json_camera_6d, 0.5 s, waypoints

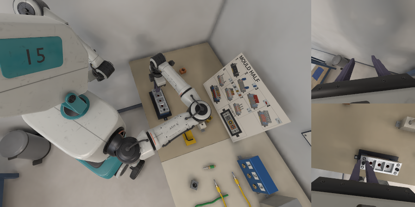R 8 -92 942, -1 42 91, 36 85 -38, 18. L -378 -167 858, -62 -7 78, 68 -55 49, 67. Base. Camera 1780, 1 -42 -91
{"right": {"position": [0.008, -0.092, 0.942], "rotation": [0.932, -0.323, 0.162, 0.361, 0.850, -0.382], "gripper": 0.018}, "left": {"position": [-0.378, -0.167, 0.858], "rotation": [-0.396, -0.831, -0.391, 0.678, -0.552, 0.486], "gripper": 0.067}, "base": [0.000, 0.000, 0.000]}

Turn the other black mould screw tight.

{"right": {"position": [0.008, -0.092, 0.942], "rotation": [0.141, -0.898, 0.416, 0.990, 0.134, -0.046], "gripper": 0.018}, "left": {"position": [-0.378, -0.167, 0.858], "rotation": [-0.396, -0.831, -0.391, 0.678, -0.552, 0.486], "gripper": 0.067}, "base": [0.000, 0.000, 0.000]}
